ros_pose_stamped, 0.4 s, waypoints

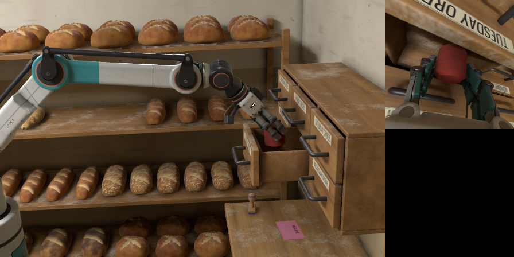R 982 26 449, 64 17 -75, -25 97 0, 63. Camera 728 -1411 958, 0 95 -33, 100 -2 -5
pose: {position: {x: 0.9820, y: 0.0256, z: 0.4490}, orientation: {x: -0.118, y: 0.927, z: 0.046, w: 0.354}}
gripper: {position: 0.0628}

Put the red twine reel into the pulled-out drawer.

pose: {position: {x: 1.0148, y: 0.0283, z: 0.4074}, orientation: {x: -0.136, y: 0.933, z: 0.048, w: 0.329}}
gripper: {position: 0.0534}
